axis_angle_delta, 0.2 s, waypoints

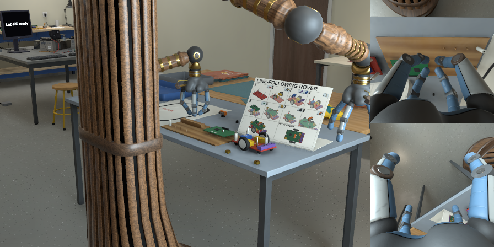R 514 -630 968, 0 0 -100, 0 100 0, 195, tips 0 -110 179, 109 0 179, 0 109 179, -109 0 179. L 445 202 896, 0 0 -100, -71 70 0, 27, tips 0 23 179, 23 0 179, 0 -23 178, -24 0 179. Base. Camera -1030 -1513 1467, 61 74 -27, 77 -64 -1

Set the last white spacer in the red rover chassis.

right position: 0.0 0.0 0.0; rotation: -0.78 -0.62 0.09 0.1
left position: -0.8 5.0 -0.1; rotation: 0.13 0.99 -0.06 0.2; gripper: 2.7; thumb: 0.0 0.0 -0.1; index: -0.1 0.0 -0.1; middle: 0.0 0.1 0.0; ring: 0.1 0.0 -0.1
